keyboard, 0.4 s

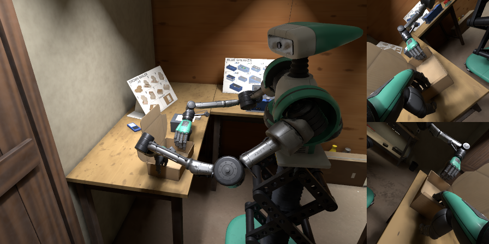R 1 741 1137, -7 98 -21, -31 -22 -93, 50, tips 15 19 125, 21 83 126, 5 84 125, -12 83 122, -27 82 108. L -105 687 882, -1 100 4, -32 3 -95, 43, tips 15 -18 124, 21 -75 125, 4 -77 125, -13 -76 122, -27 -78 109. Base. Camera 1572, -1 46 89, 100 1 0

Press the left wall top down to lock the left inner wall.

R> f11 w3 x3 index 0 -1 0 middle -1 -7 0 little 1 -3 1 L> z4 middle 0 2 1
